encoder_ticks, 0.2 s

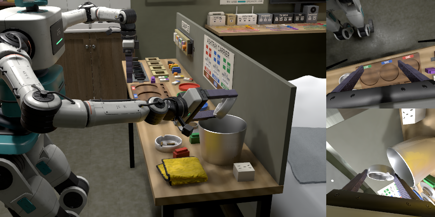R joints 59 60 -72 90 18 3 3, 687 -249 189, 85 51 -14, -39 45 -80, 96. L joints 96 68 -91 121 -86 92 -127, 381 293 128, 0 0 -100, 0 100 0, 128. Torso joints 317. Base. Camera 435 -1337 606, 5 93 -36, 100 -6 0
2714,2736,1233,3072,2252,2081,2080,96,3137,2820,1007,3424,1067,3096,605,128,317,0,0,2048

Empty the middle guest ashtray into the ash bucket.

2749,2750,1203,3094,2274,2069,2112,86,3137,2821,1007,3424,1067,3096,605,128,317,0,0,2048
